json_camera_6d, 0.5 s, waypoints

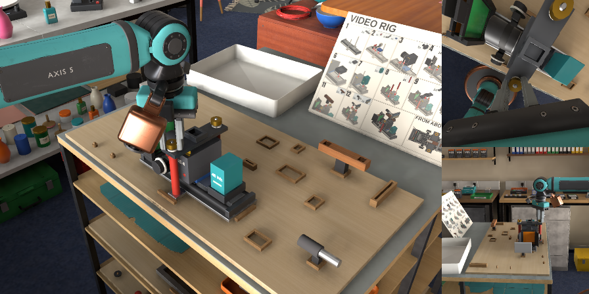R -101 -9 910, 2 82 57, 100 3 -7, 23. Base. Camera 665, -1 -82 -57
{"arm": {"position": [-0.101, -0.009, 0.910], "rotation": [0.079, -0.569, 0.819, 0.997, 0.032, -0.074], "gripper": 0.023}, "base": [0.000, 0.000, 0.000]}

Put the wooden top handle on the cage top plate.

{"arm": {"position": [-0.101, -0.009, 0.910], "rotation": [0.098, -0.568, 0.817, 0.995, 0.044, -0.089], "gripper": 0.038}, "base": [0.000, 0.000, 0.000]}
